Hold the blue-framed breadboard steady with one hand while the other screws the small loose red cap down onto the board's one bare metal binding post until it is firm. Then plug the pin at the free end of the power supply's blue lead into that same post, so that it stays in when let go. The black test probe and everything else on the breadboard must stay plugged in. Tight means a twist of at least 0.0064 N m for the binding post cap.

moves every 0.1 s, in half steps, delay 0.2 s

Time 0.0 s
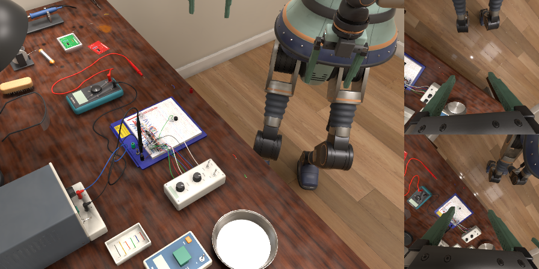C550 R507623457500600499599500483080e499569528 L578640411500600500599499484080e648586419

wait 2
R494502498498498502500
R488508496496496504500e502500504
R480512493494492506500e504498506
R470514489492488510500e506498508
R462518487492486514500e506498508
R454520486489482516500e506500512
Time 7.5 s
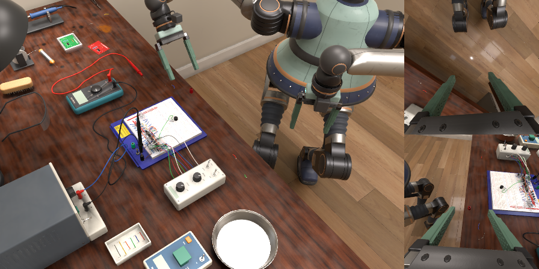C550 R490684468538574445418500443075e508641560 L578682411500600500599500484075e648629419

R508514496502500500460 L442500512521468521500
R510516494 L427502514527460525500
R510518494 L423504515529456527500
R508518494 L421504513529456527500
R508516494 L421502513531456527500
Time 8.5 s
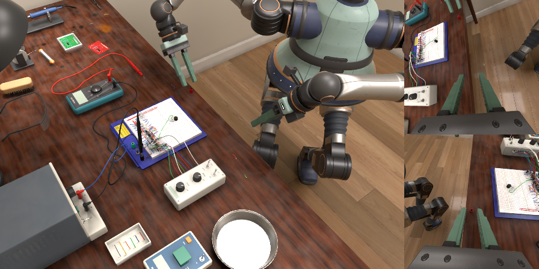C550 R494692465538575445418500443026e507641560 L540684417445579526573530562036e641645417

R506514494 L424506507529456527500
R504512494 L424508507529456527500e488526504
R502510496 L424512505529454529500e484518507
R500508496 L426516503529456527500
L432516502527458525500
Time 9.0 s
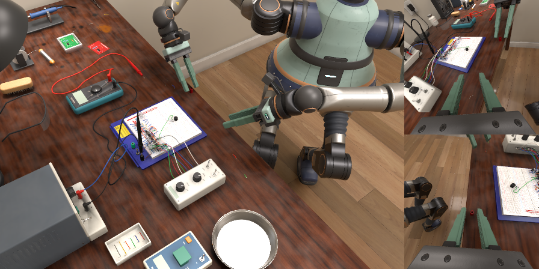C550 R495696464538575445418500443026e506642559 L518686419418555515532522592036e638653418

R500500500 L444514500523466521500
L462508501515476517500
L476506503510486510500
Re498500500 L482506509508492506500e484506509
Re500500500 L482506501508490506500e494556502
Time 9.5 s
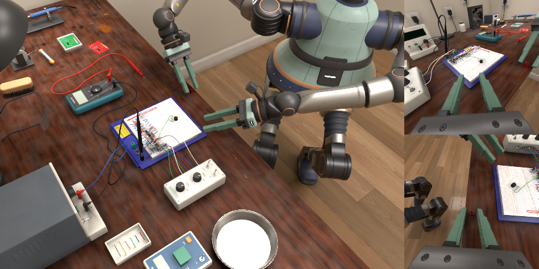C550 R495696463538575445418500443026e505642559 L505690420407538500503507600036e629648423

L480504495508486506500
L482502491508484508500
L488504496506490506500
hold
hold
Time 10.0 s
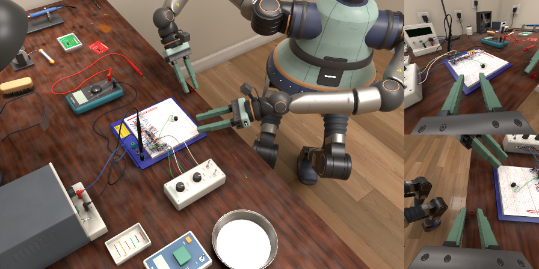C550 R495696463538575445418500443026e505642559 L500691420406533493493500600036e628663425

hold
L502512498
L506526494
L504532494
L502530498
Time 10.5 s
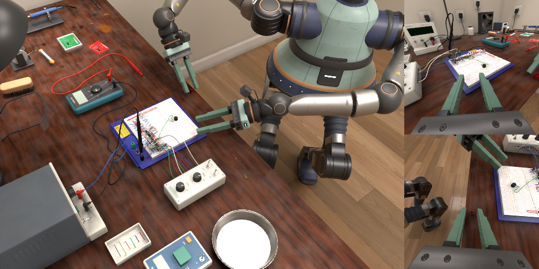C550 R495696463538575445418500443026e505642559 L501694419406532493492500600036e628666425

L500526502
L502526498
L502528496
L502528496
hold
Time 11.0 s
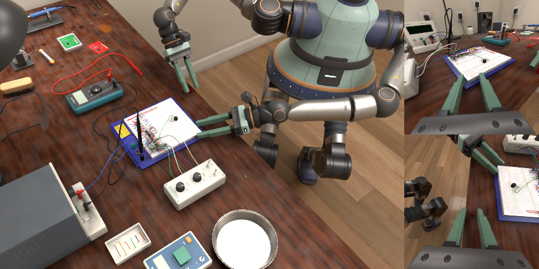C550 R496696463538575445418500443026e505642559 L501696419405529493493501600036e628670426

hold
R498502498500500500474
hold
R498500500
hold
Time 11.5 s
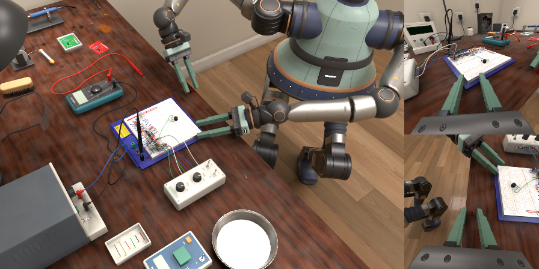C550 R495696463538575445418500443016e505642559 L501696419404529493493501600036e628670426

hold
R498502498
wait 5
R498502498
hold
hold
R490480488
R479458473
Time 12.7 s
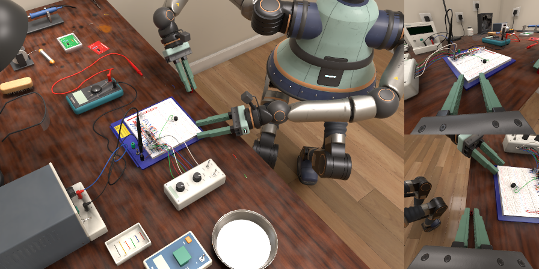C550 R495696463538575445418500443009e505642558 L501696419404529493493501600036e628670426

R460450451
R442450432
R427458419500498500500
R417470413500496500500
R415484403500496500500
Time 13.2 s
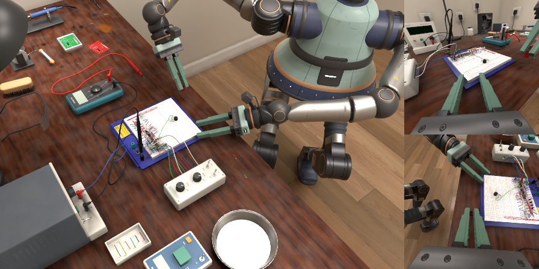C550 R486684452538575446418500443009e493642544 L501696419404529493493501600036e628670426

R421496399498498502500
R430506396498498502500
R437514398500498502500
R447516402
R457516412500500502500
